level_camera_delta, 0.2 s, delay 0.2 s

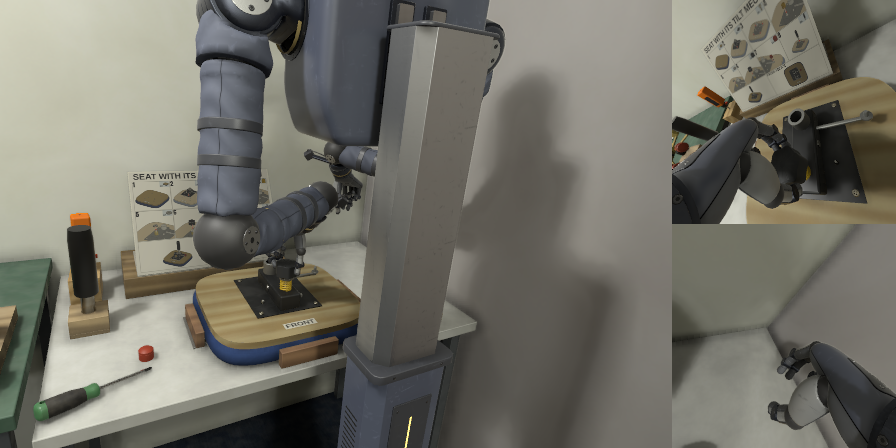R 50 368 1287, 0 100 0, 45 0 89, 41, tips 15 19 124, 24 75 125, 6 75 125, -10 40 66, -22 39 59. L -86 422 928, 0 100 0, 80 0 -61, 49, tips 15 -12 125, 24 -75 126, 6 -77 126, -10 -40 66, -22 -39 59. Base. Camera 589, 3 31 95, 100 -8 0

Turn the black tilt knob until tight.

R500500500500500500499t500501500m500500500r500500499l500500500 L501500500500500500481t504453485i498522494m500523492r500500495l501499497 B500500500
